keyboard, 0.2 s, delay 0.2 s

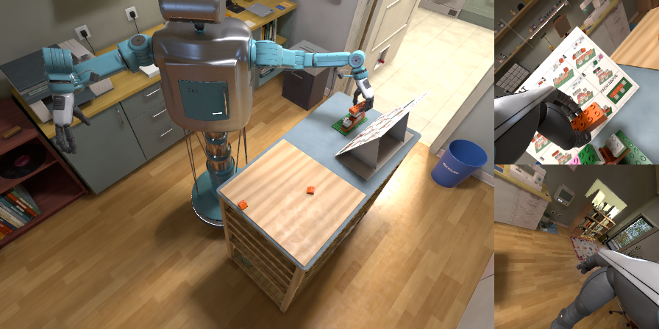R -528 657 615, 0 100 0, -8 0 -100, 96, tips 15 -12 123, 21 106 124, 4 106 125. L 527 925 1042, 0 100 -1, -58 0 82, 27, tips 16 -23 125, 24 -65 126, 6 -66 125. Base. Camera 1099, -1 80 61, 100 1 0

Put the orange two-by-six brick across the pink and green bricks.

L> d12 f13 w20 q1 x15
